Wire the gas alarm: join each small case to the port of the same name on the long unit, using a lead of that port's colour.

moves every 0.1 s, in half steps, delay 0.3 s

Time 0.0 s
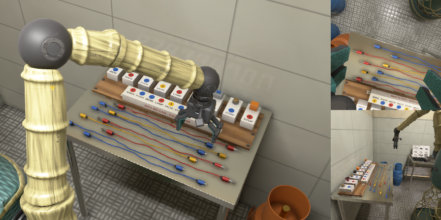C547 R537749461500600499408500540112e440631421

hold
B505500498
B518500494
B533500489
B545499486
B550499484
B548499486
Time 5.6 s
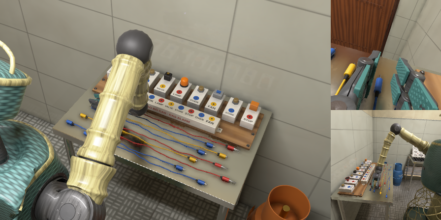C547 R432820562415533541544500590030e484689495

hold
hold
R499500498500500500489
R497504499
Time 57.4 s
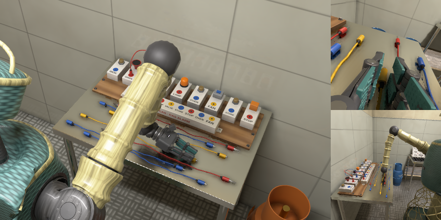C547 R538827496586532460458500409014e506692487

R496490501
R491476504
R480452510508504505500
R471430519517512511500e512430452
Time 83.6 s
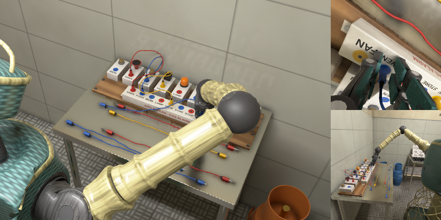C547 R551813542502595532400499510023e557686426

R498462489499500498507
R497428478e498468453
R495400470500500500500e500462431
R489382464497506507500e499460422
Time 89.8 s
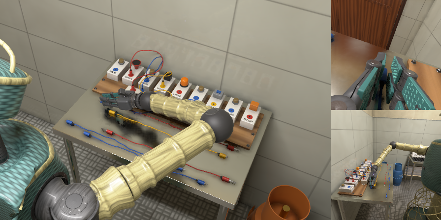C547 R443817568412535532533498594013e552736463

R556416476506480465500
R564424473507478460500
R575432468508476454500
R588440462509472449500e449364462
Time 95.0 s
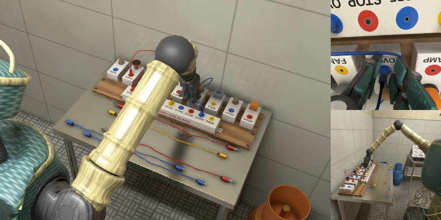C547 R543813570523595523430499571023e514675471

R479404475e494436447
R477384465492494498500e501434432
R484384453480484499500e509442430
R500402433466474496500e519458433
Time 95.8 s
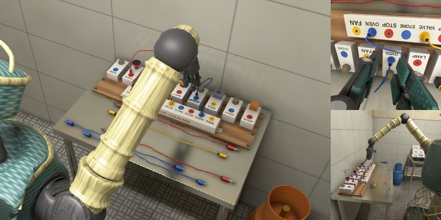C547 R540779553524597508419516556030e515655450

R548510416441454490500e506514513
R549516421440454489500e496514524
R546518425440454489500e489514531
R545522426440454489500e486514533
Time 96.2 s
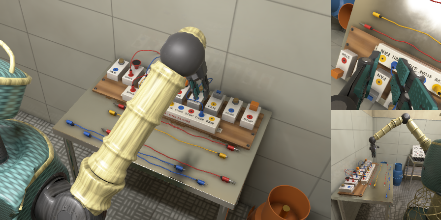C547 R549778534532592479408536516030e518656447

R546522427440454489500
R544530431441452490500
R541540435443452489500
R537556440443454489500e479534556
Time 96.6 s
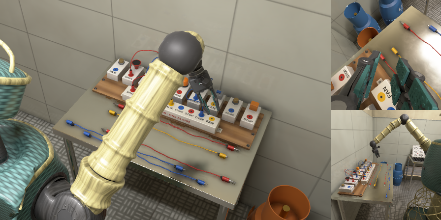C547 R559782518550575457414539468030e516658453

R531572449445456488500e480550568
R525592462446456490500e477570582
R517604475450458489500e475586590
R508610487460466493500e480596587
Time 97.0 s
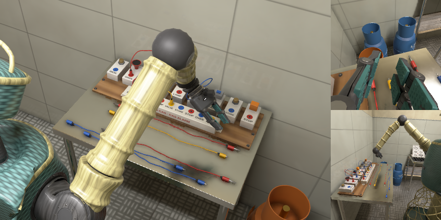C547 R567793505570552451434523429030e512665464

R503606493471476495500e487596575
R501580497483486496500e496572548
R501550497
R500522500
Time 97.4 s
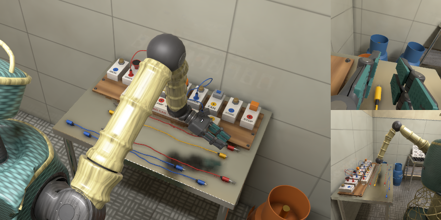C547 R570815502584534458454502411030e508684482

hold
hold
hold
R499500498500500500489
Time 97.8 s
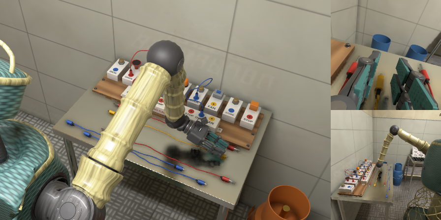C547 R570822502585532459457500410030e508690485

R499502498
R498506501500498500500
R499510503
R498512501500498500500
R498512501
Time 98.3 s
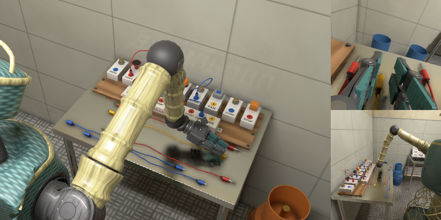C547 R570823502585532459457500410019e508690485

R499510498
R500510500
R500510500
R498512501
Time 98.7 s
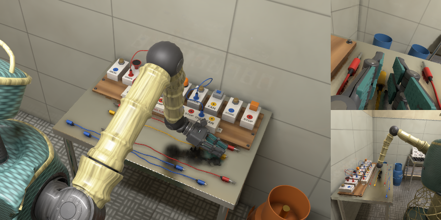C547 R570825502586532460458500409019e508693487

R498512501
R500500500
hold
hold
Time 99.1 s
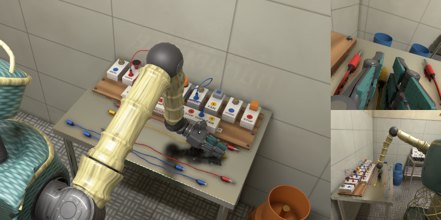C547 R570827502586532460458500409019e507694488

hold
hold
hold
R497500499500500500481
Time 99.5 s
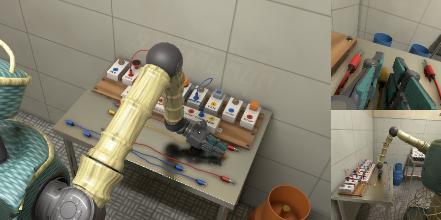C547 R570827502586532460458500409019e507694487

hold
hold
hold
R500496500
R495484503
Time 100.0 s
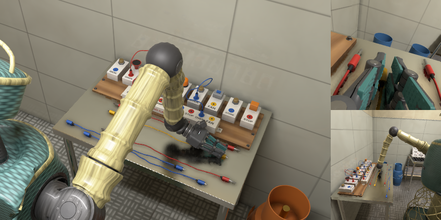C547 R570827502586532460458500409013e507694488

R489466505504502502500
R480444506515510509500e509436459
R476430506530520516500e530412428
R479430504542530525500e551406402
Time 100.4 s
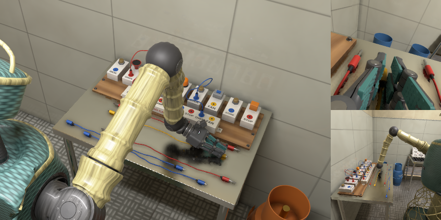C547 R569825502586533460458500409012e506690486

R479442501553536530500e570412383
R476456504558538534500e579428372
R474466505559538536500e580446369
R470478510559538536500e579464372
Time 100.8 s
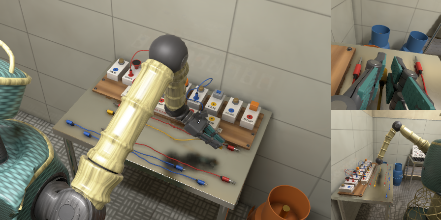C547 R564811504573554458443514419012e516672467

R469486515561540535500e580480377
R472496523558540534500e580498384
R478502529558538534500e580514388
R486508538561538535500
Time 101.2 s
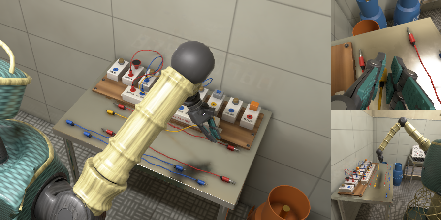C547 R558805505545584471418526448012e532663441

R496510545561538535500
R508514557561538535500
R517516567557536532500e564562437
R529516581537524521500e548564486
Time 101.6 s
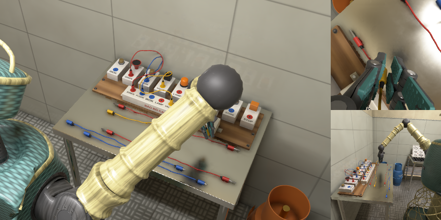C547 R554805512518598502403518485012e547668420

R536514589515510509500e526556533
R530510576e513540542
R519508547503502501500
R509502518
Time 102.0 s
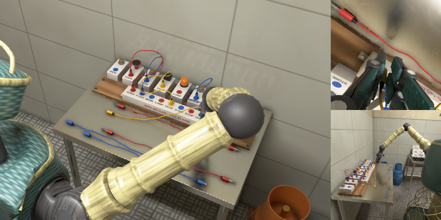C547 R559808528503595531400501509012e557680417

hold
hold
hold
R498500501
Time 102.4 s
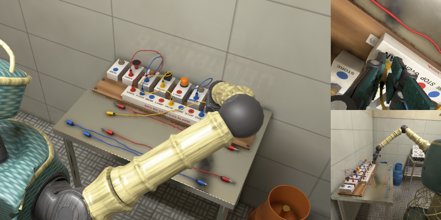C547 R562810536503595532400500510012e558683420

hold
hold
R498498501
hold
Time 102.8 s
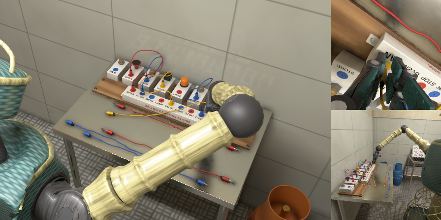C547 R562810536503595532400500510012e558683421

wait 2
R498502501
R500506500501500502500
R500510500
R500512500
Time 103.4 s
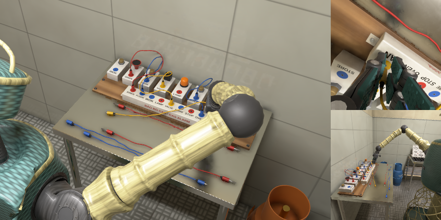C547 R562810537503595532400500510012e558683421

R498508501
hold
hold
R500508500
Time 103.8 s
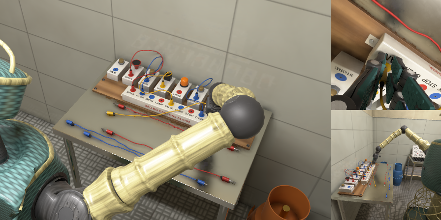C547 R562811537502594533400499510012e558684421

hold
R500508500498500501500
R500508500
hold
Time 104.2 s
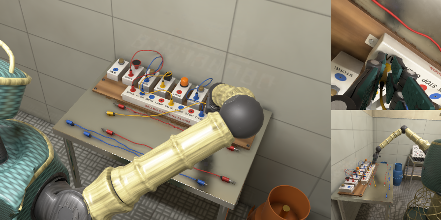C547 R562812537502594533400499510012e558685421

hold
R500516500
R501526497
R501530497
R502532499
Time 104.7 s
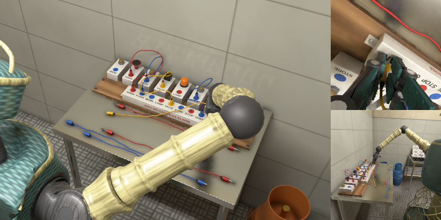C547 R562812537502594533400499510012e558685421

hold
R501522497
R502512499
R500500500
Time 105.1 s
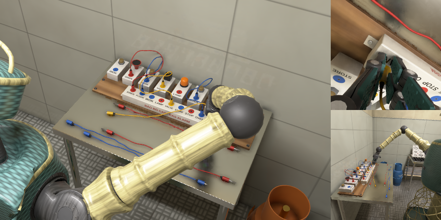C547 R562814537502594535400499510012e559685422

R500498500e503506501
hold
R500498500
hold
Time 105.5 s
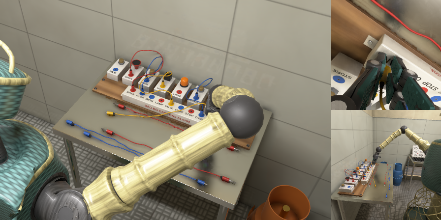C547 R562813537502594533400499510012e558686421

R500498500500500500510
hold
hold
hold
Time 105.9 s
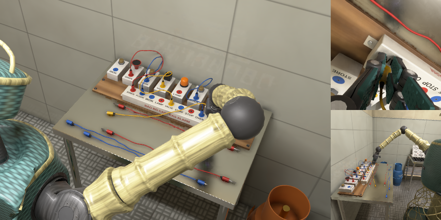C547 R562813537501595533400498509012e559686421

R497496499
R497484495
R497466488500500500507
R497434478
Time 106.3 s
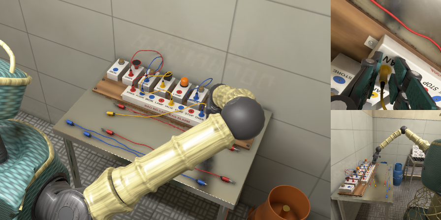C547 R562813537501595533400498509023e559686421

R496406472e495460437
R490386466495504503500e492458429
R477384465492508510500e489460436
R445396478486514516500e482460464
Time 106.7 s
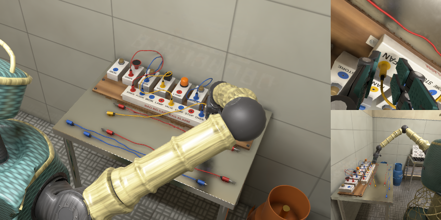C547 R562800532502594533400498509030e558680412

R414418492481520522500
R391448509477524527500
R380474521475528531500
R379496526472530535500e479498571
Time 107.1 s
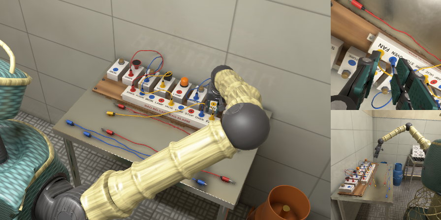C547 R554780527496596527402491518030e554671404

R379508531472532537500e489514574
R383514533473532539500e490522576
R384514535471534540500e490526576
R386514534470534538500e495534573
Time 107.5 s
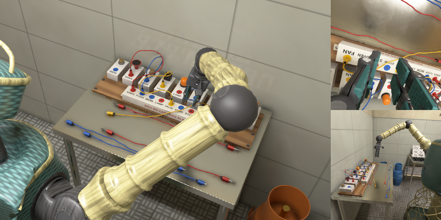C547 R530776531479597511412476541030e549668417

R387514535471534540500
R390516536470536541500
R393518536470536541500
R390518536470536541500e505556556
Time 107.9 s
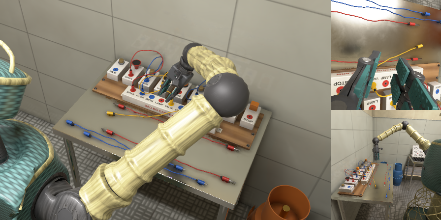C547 R506778538454589499433466566030e547674433

R390520536470536541500e508562549
R390522536471536540500e507564548
R391530535473536539500e509568547
R398548533472534537500e512580547
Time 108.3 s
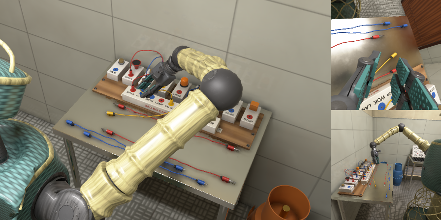C547 R483782545430572496463469588030e546684445

R409570528473532536500
R431594523476530532500
R453610519480526527500
R473614510484522523500
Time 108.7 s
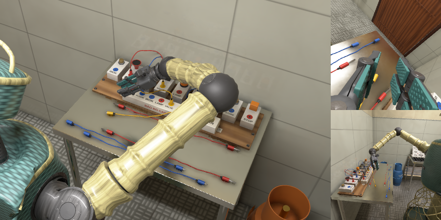C547 R460790552414551502493483598030e548700456

R487608506489516517500
R497580502494510509500
R497550499498504504500
R497522499
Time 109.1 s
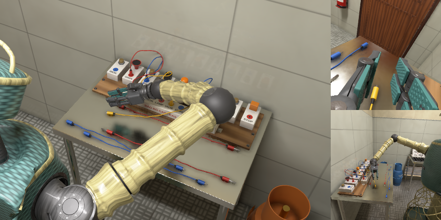C547 R452812555407535512512498599030e551723462

R497508499
hold
hold
R498502501500500500489
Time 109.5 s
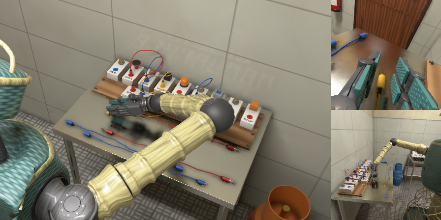C547 R451821556406532513514500599030e551729463

R497506502
R497508502500498500500
R498510501e499510503
R498512501e499512503
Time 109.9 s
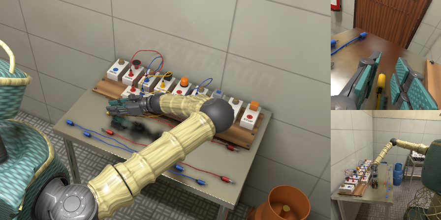C547 R451822556406532514514500599018e551730463

R500512500e499512503
R500510500e499510503
R500510500e499510503
R500512500e498506504
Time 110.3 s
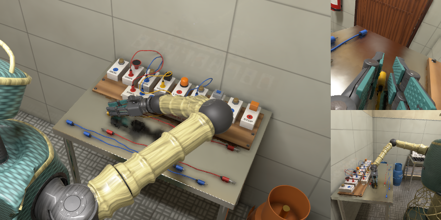C547 R451825556406532513513500599019e550732464

R500512500e498506504
R500500500
hold
hold
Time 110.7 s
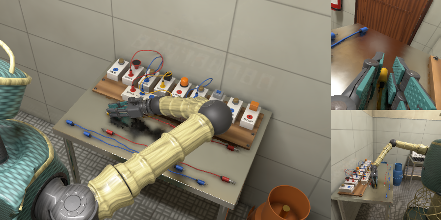C547 R451826556406532513513500599019e550733465

hold
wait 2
R500500500500500500481
hold
hold
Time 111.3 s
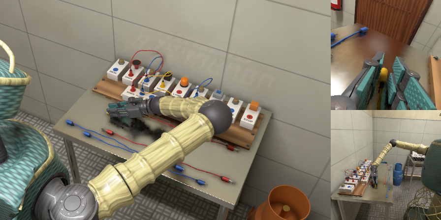C547 R451826556406532513514500599019e550733465

hold
hold
R500490500
R504472499
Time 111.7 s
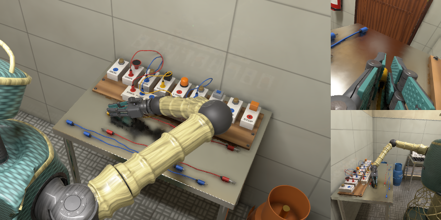C547 R451826556406532513513500599013e550733465

R509442499504496495500
R514410496508490490500
R519388492515482486500
R527380490520476480500
R542384484524470475500e485390467
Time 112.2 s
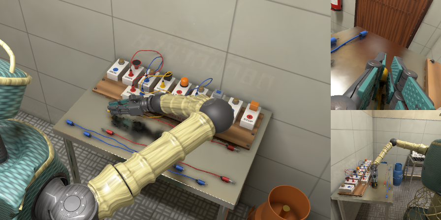C547 R452818556407534512512498599013e551723462

R560394478526466471500
R577412472530464469500
R589426468531462468500
R597440466533460467500
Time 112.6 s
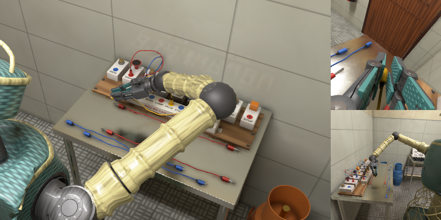C547 R460793553412547502492482598013e548700455

R602454467534458464500
R606462469535458463500e501450447
R609470472535458463500e506460446
R611476480535458463500e506468451
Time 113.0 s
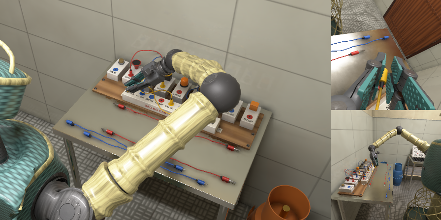C547 R480779546426567494460464585013e547684443

R613482491535460463500
R616490503534460464500
R619496514534460464500
R618502524534460464500e513502475
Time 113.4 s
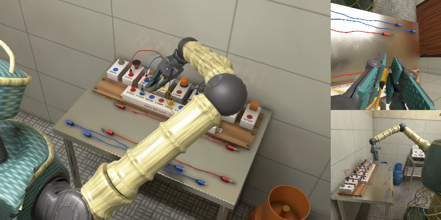C547 R503772542448585495428459557013e549677432

R619506533534462464500e516510477
R619510537533464467500
R621512543531466468500
R618528545530468469500
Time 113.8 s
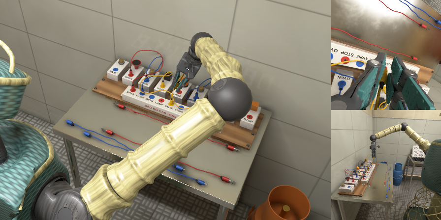C547 R528772545471595507408470523013e551677427

R610550545528472473500e527546504
R593580537522478479500e530560509
R572606527516484485500e526564519
R545620518510490489500e519560526
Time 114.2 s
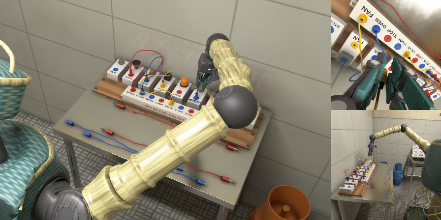C547 R553776554488597523401489494013e556684426

R524618511506496494500e514556529
R508596505e508542523
R501564502e505530516
R497534499
